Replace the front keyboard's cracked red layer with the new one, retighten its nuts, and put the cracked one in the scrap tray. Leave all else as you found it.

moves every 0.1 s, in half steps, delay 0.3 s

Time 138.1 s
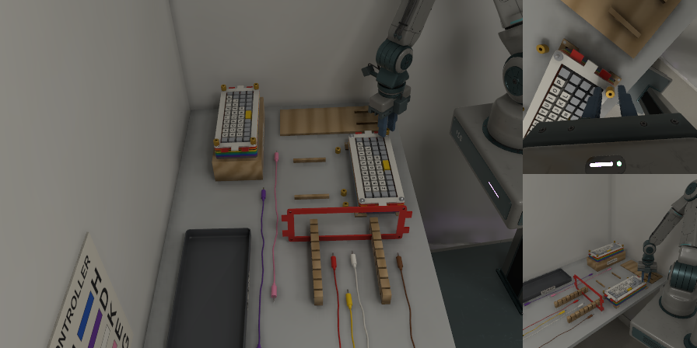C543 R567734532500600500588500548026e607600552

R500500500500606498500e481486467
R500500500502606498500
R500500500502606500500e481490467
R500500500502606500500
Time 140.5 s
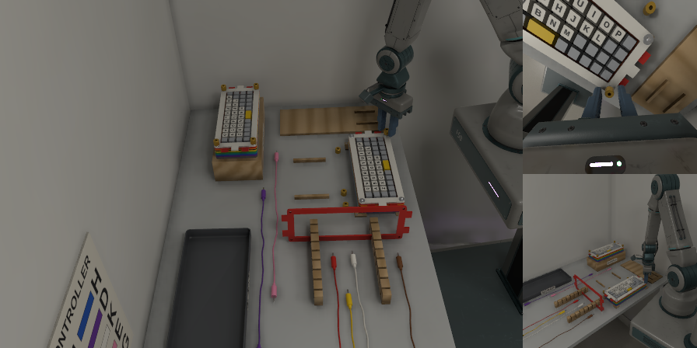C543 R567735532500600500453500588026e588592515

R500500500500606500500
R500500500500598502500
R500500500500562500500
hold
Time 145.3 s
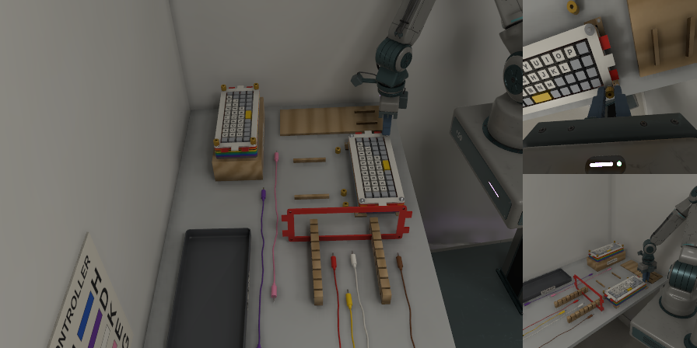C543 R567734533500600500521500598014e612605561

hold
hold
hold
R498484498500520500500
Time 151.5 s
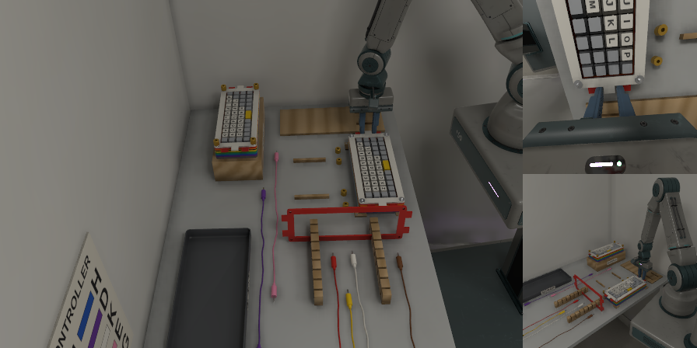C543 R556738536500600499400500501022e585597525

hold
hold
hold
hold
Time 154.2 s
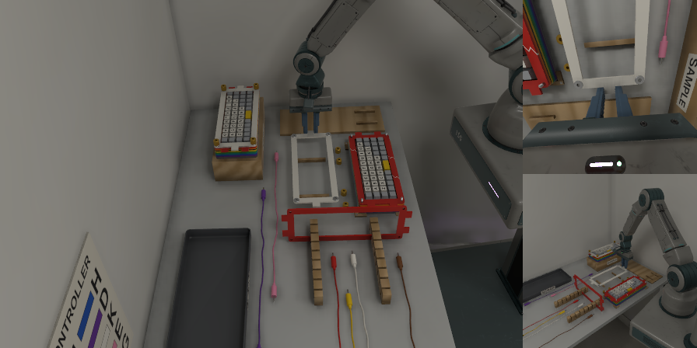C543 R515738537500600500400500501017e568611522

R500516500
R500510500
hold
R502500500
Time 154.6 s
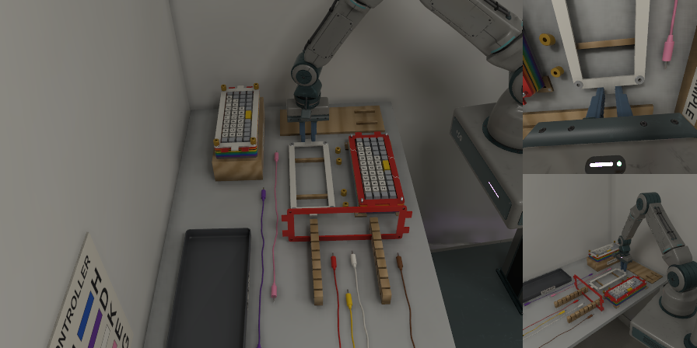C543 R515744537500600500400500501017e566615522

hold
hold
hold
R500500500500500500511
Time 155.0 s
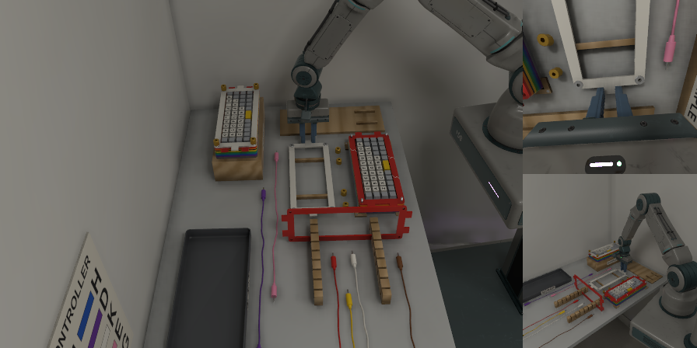C543 R515744537500600500400500501017e566615522

hold
hold
hold
hold
hold
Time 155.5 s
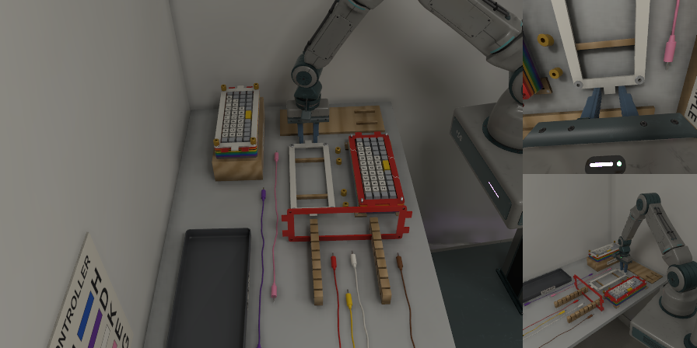C543 R515744537500600500400500502028e566615522

R500482500
R502460500
R510434500
R524424500
R555442498
R587470499
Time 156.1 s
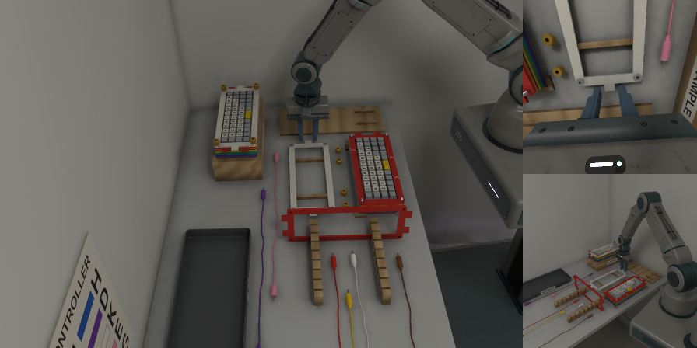C543 R515739537500600500400500501028e570610521

R604488497
R607496498
R607500498
R606500498
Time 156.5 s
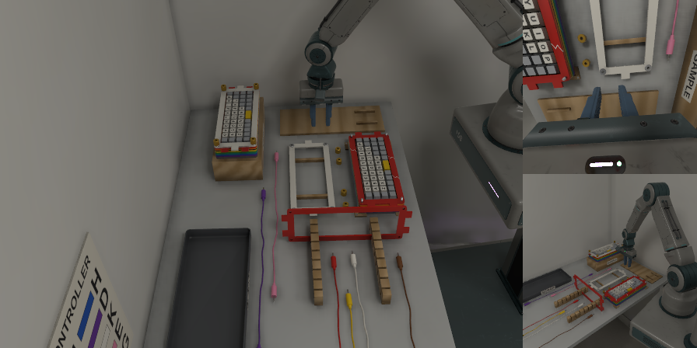C543 R529728537500600500400500501028e581598520

R602502497
R591506498
R559518499
R526526500
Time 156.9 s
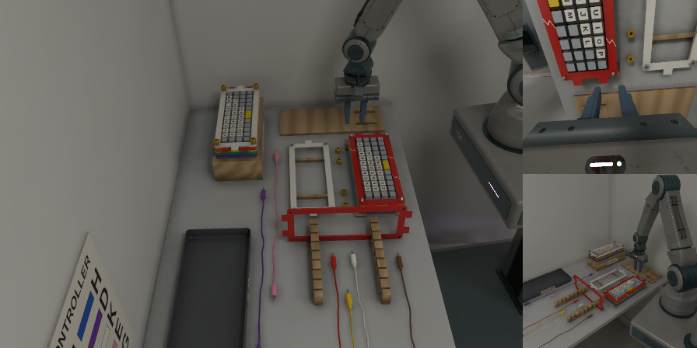C543 R552728537500600500400500501028e592591520

R506522499
hold
hold
hold
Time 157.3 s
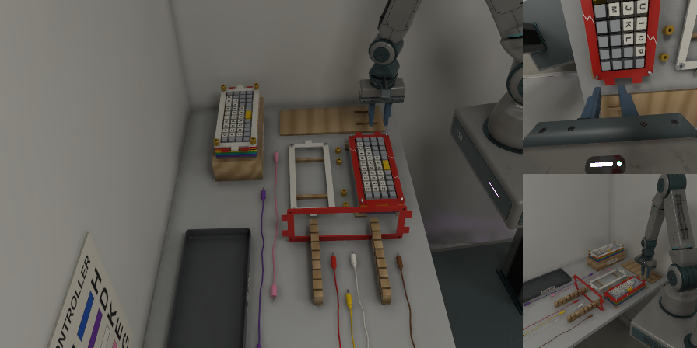C543 R562732536500600500400500501028e592592522

R498510502
R498520502
R498522502
R500520500
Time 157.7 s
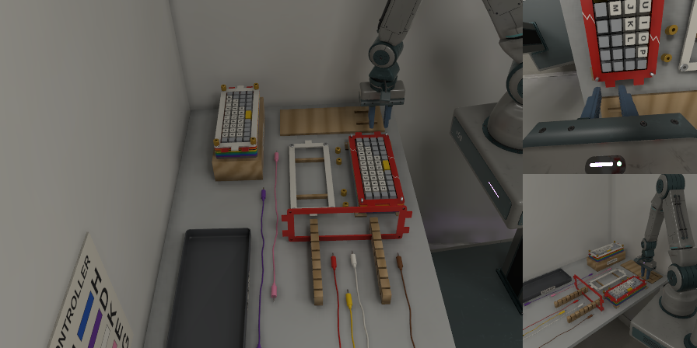C543 R562733536500600500400500501028e591592522

R500516500
R500514500
R500508500
hold
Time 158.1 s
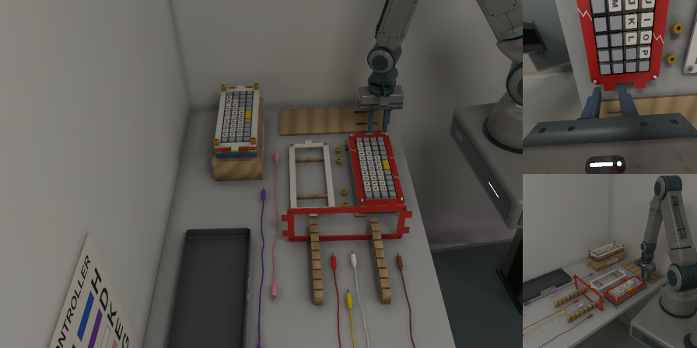C543 R562737536500600500400500501028e587595524

R500500500
hold
R500500500500500500472
hold
hold
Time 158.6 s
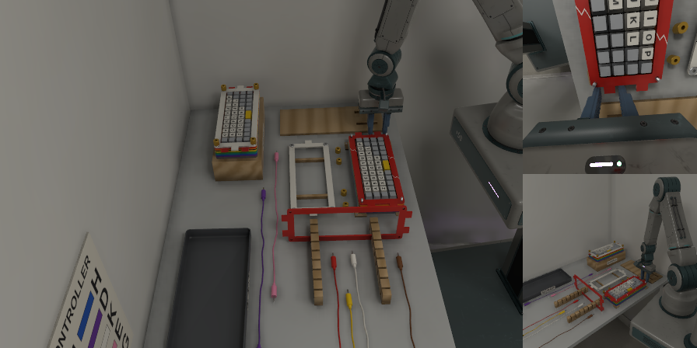C543 R562739536500600500400500501028e586596525

hold
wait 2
R500492500
R500486500
R500482500
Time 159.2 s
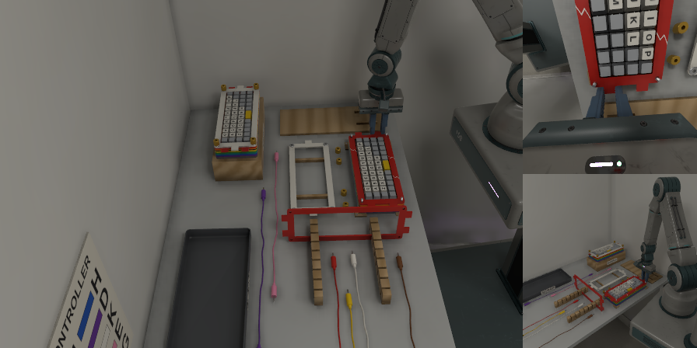C543 R562739536500600500400500501017e586596524

R500482500e519488505
R500482500e519490505
R500484500e514492498
R500492498498500500500e509496497
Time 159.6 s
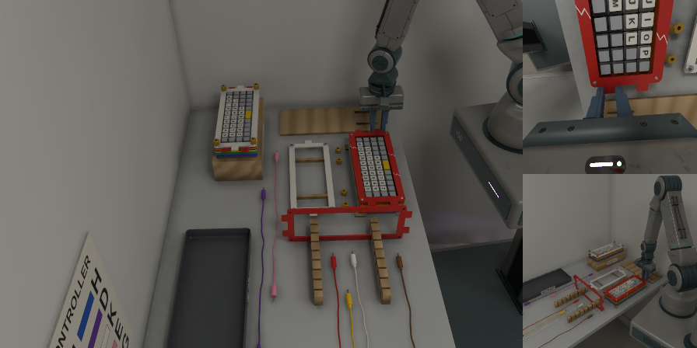C543 R562735536500600500400500501017e589594524

R500496500e504498501
hold
hold
R498484498
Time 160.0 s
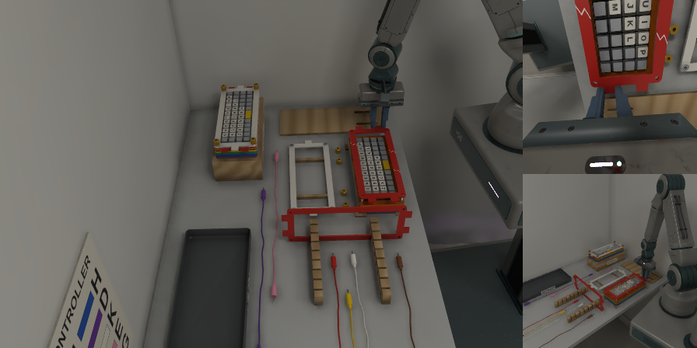C543 R562733536500600500400500501017e591593523

R498462498
R500436498
R493418493
R468418471
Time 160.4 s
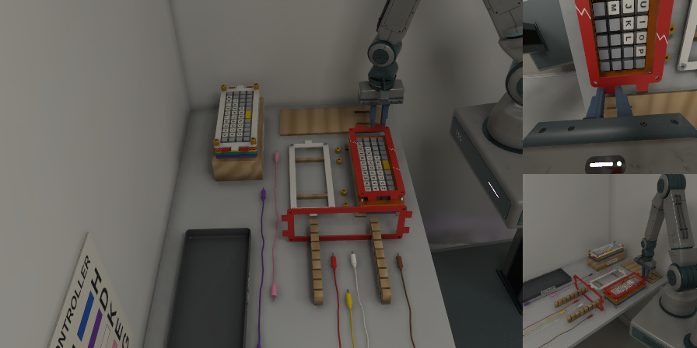C543 R562729536500600500400500501017e594590522

R439430446
R420460427
R409486418
R406500413
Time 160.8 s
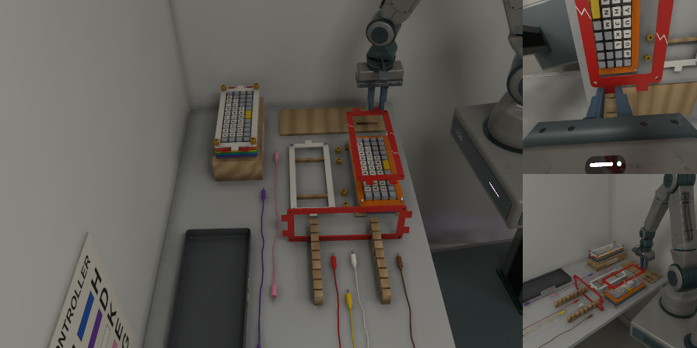C543 R556713531500600500400500501017e605583512

R404500413e447524478
R406500413500500502500e445528477
R406500415e443530473
R406500413
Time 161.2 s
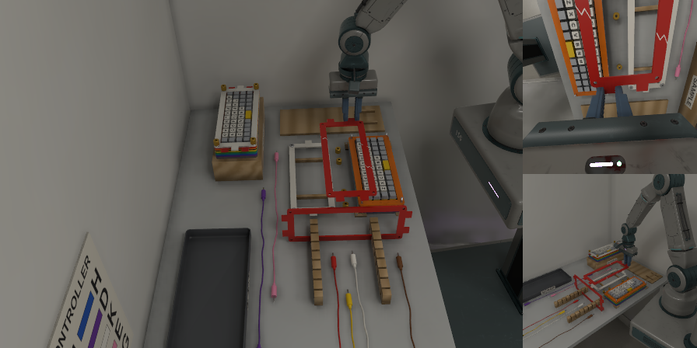C543 R536711512501600500400501501017e595587506

R406500413
R406500415
R406500415
R406500413
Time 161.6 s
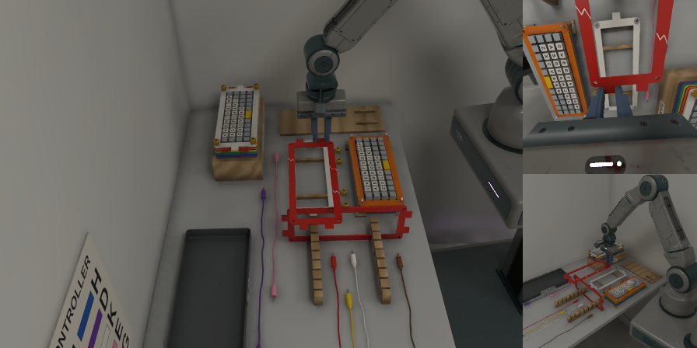C543 R516711493500600500400500502017e582595499

R406500413502500502500
R406500413
R406502413
R406504413
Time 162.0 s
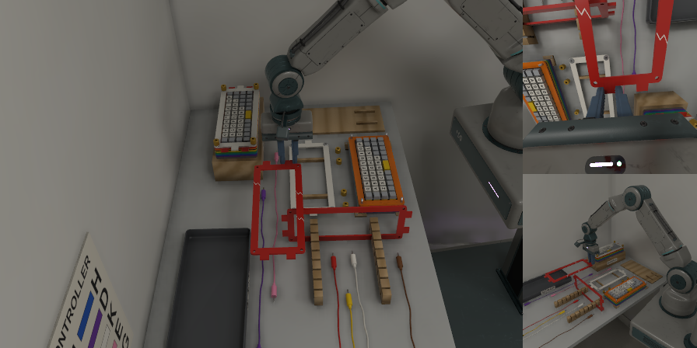C543 R496711475500600501400500502017e569606490

R410508416
R422528426500498502500
R432550439
R453570461
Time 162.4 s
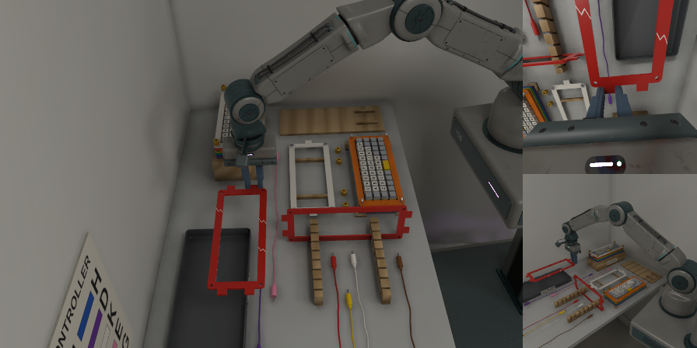C543 R476712456501600501400501502017e557626479

R479580481
R494570497
R500552502
R498530502
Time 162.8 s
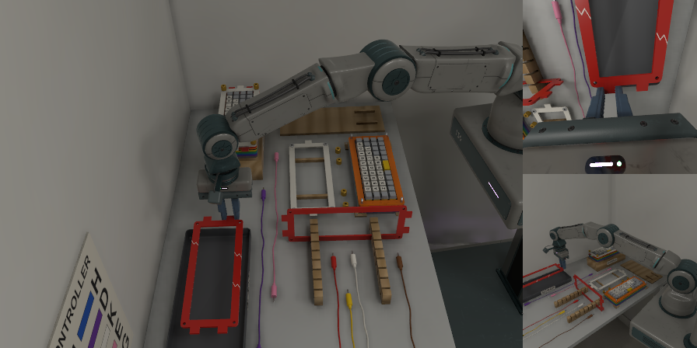C543 R467726447501600501400500502017e549651472

R500512500
R500500500
hold
hold
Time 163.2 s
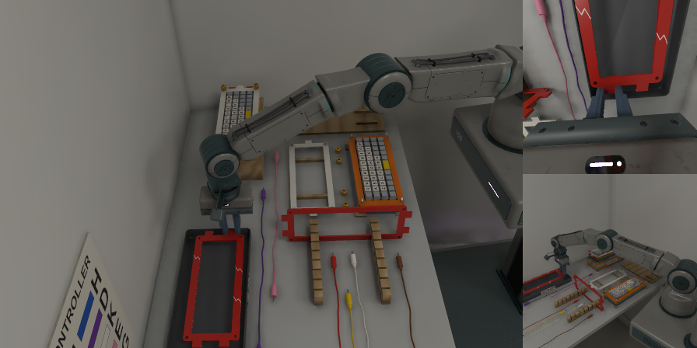C543 R466734448500600501400500502017e548654472

R498508500
R498518502
R495532503498502500500
R498542502
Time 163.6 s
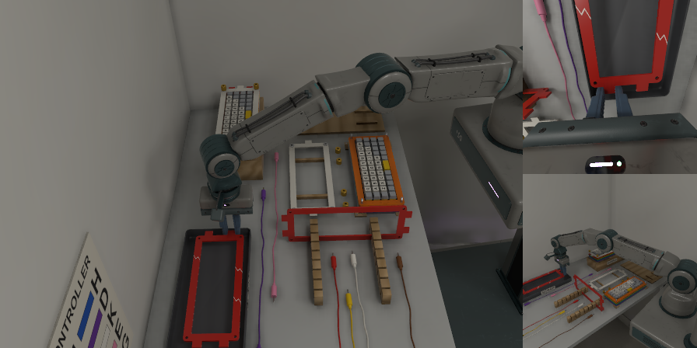C543 R466734448500600501400500502017e548655472

R500542500
R500532500
R498520500
R500516500
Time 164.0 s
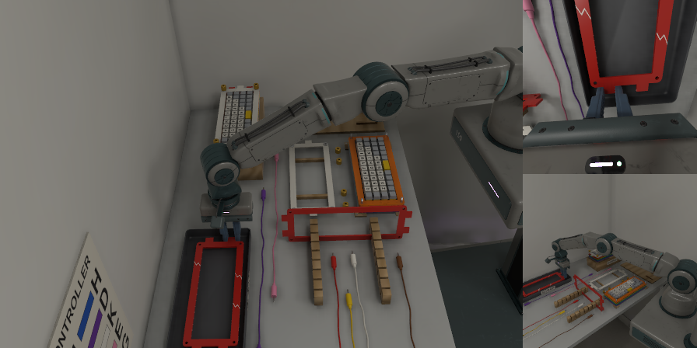C543 R466742448500600500400500503017e547661472

R500510500
hold
hold
R500504500500500500511
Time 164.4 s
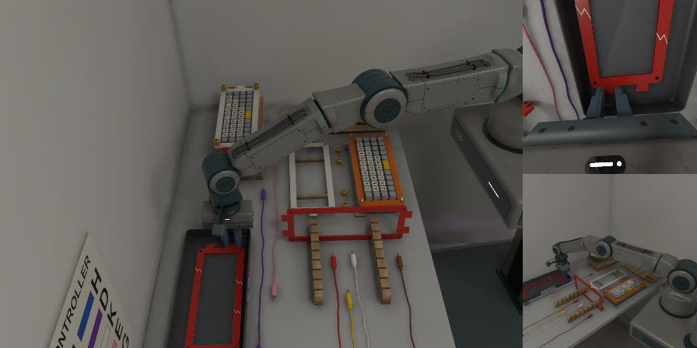C543 R466745448500600500400500503017e547664472

hold
hold
hold
hold
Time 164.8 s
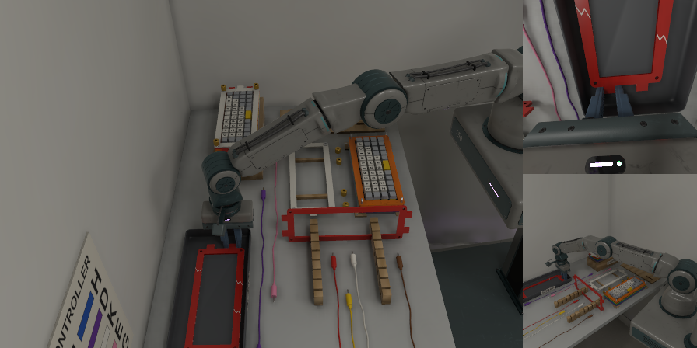C543 R466745448500600500400500503028e547664472

hold
R500484502502496500500
R500460502502490500503
R500426500500484500500
R502404498500478500500
R511392496504464499500
R526398490509446497500e522420503
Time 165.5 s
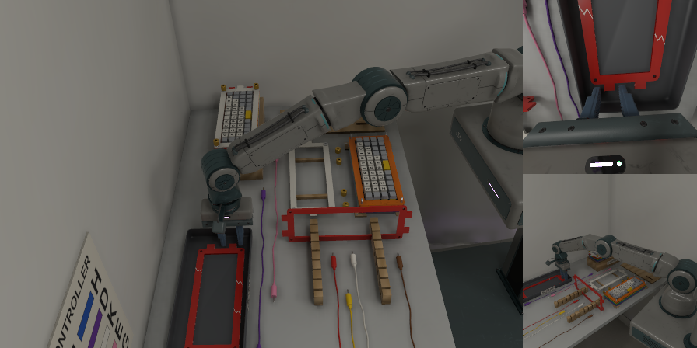C543 R466742448500600501400500499031e547661472

R547424481513422494500
R565454473518406491500
R575474469520398487500
R576480467523396483500
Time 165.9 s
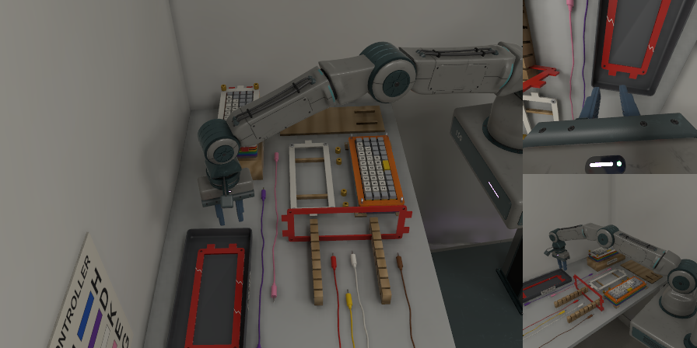C543 R469718446500600504406501466031e552641472

R575482469521398479500
R575482469522400475500
R575482471523402469500
R577484473523402465500
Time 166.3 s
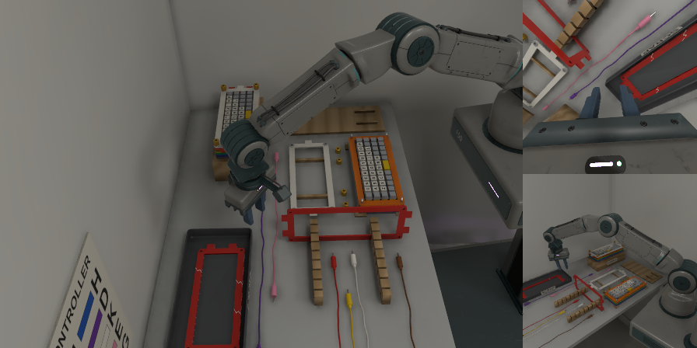C543 R485713440500598520456518412031e560627467

R576488477524406461500
R576488481525408457500e517488482
R575490487525412453500
R574492491526414449500
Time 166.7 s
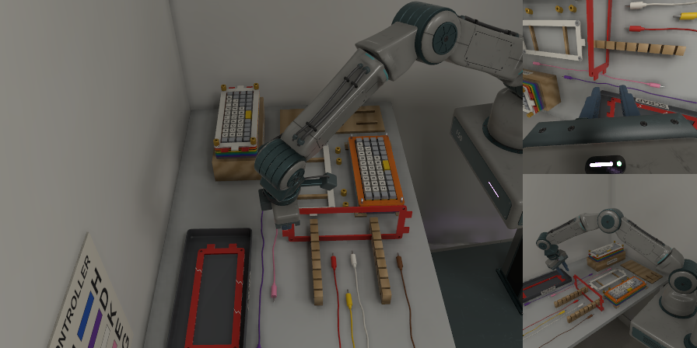C543 R502709433501593537531535412031e566621462

R576494493528418446500
R577496498529422442500
R577500501530426438500
R574500507530432436500
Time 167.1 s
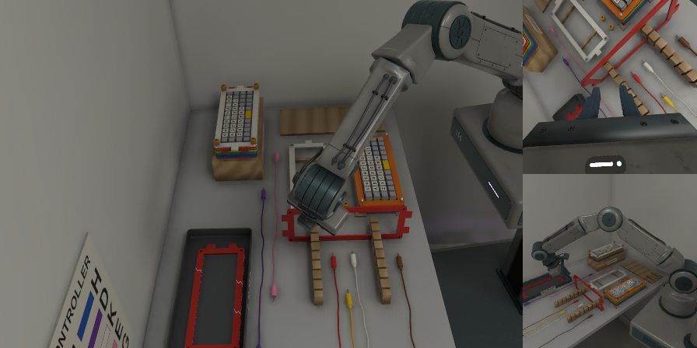C543 R518707431501584555587526459031e569620458

R575502509531436432500
R575504513531442428500e494522483
R575504515533446426500e502522474
R574504517534450424500e525512455
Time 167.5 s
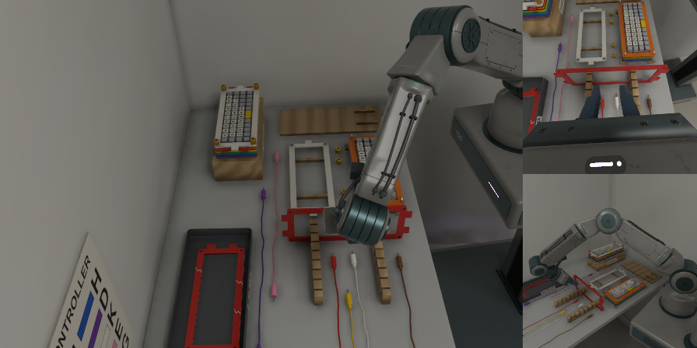C543 R534707431501569573598485512031e570622453

R577504516532456420500e542506440
R573504515533464418500e551508431
R569514514535470418500e552524427
R563526512538478425500e550544423
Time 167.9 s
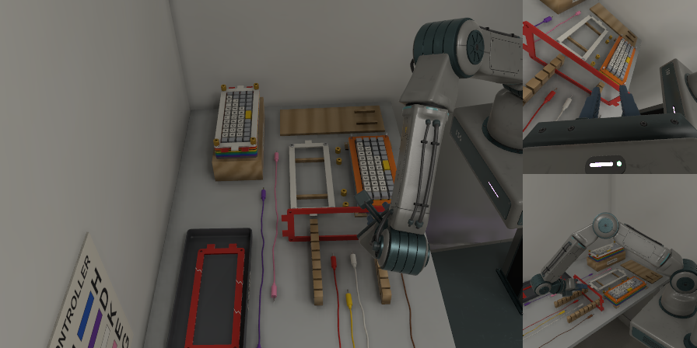C543 R550708435501547588563431536031e575624445

R543550509538488447500e545578416
R521568505539496471500e541604417
R508566503530498488500e534600434
R502546500521500497500e526570459
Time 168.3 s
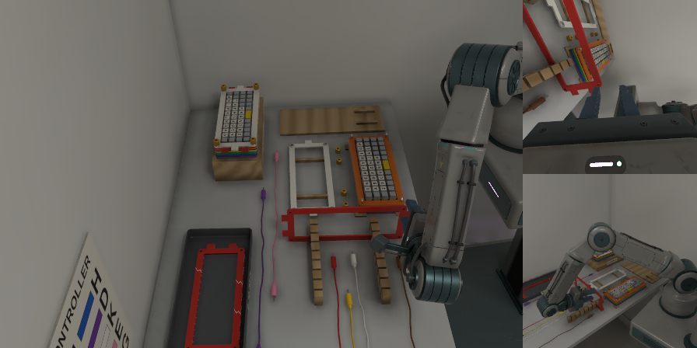C543 R564712437503521598508402520031e585634428

R500522502510500501500e515536480
hold
hold
R500500500
